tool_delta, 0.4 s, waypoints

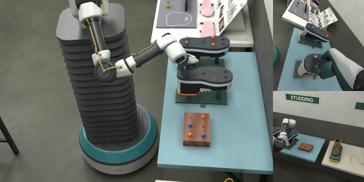R 139 1150 1271, 0 100 0, 60 0 80, 2, tips 14 34 124, 16 59 125, 7 44 71, -10 40 63, -21 39 57. Base. Camera 1338, -6 70 71, 100 8 0

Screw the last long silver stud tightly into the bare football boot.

R501499501500501588498t502511497i502488497m500500496r499501496l500501498 B500500500
